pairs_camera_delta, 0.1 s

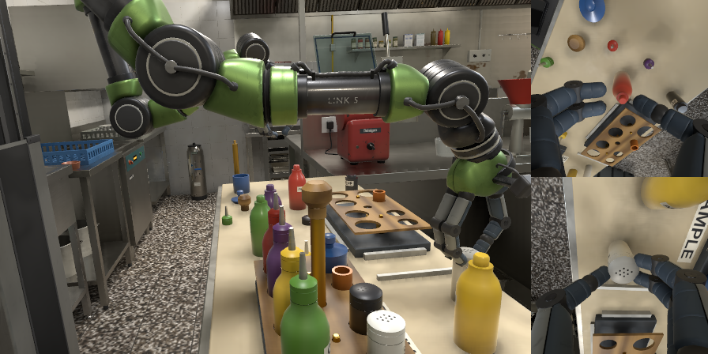R 297 108 549, -2 98 20, -96 4 -29, 25, tips 0 -18 142, 12 25 146, -12 22 145. L 36 -109 1025, 5 97 22, 80 -18 57, 28, tips 0 23 129, 12 -22 131, -12 -22 131. Base. Camera 1238, -5 -97 -23

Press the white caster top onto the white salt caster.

R: position x=-1 y=-9 z=-3 rotation rx=+0.4 ry=-0.1 rz=+0.1 grip=-15 thumb thumb_x=+0 thumb_y=+33 thumb_z=-18 index index_x=+0 index_y=-33 index_z=-13 middle middle_x=+0 middle_y=-32 middle_z=-14 | L: position x=+3 y=+1 z=-1 rotation rx=+0.1 ry=+0.0 rz=+0.1 thumb thumb_x=+0 thumb_y=+0 thumb_z=+0 index index_x=+0 index_y=+0 index_z=+0 middle middle_x=+0 middle_y=+0 middle_z=+0 | base forward=+0 left=+0 turn_left=+0.0
